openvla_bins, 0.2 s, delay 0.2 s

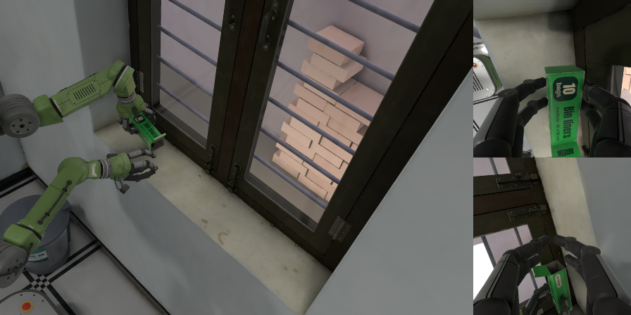R -284 27 1300, 71 -4 70, -53 62 57, 3, tips 18 -10 147, 18 10 147, -18 28 147, -18 -28 147. L -358 -114 1422, 0 55 84, 82 -48 31, 48, tips 18 48 146, 18 -16 146, -18 -13 146, -18 51 147. Camera 1069, 15 -69 -71

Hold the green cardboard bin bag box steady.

127 121 136 128 128 128 6 128 128 128 128 128 128 128 128 128 128 128 128 127 123 120 131 139 144 67 128 128 128 128 128 128 128 128 128 128 128 128
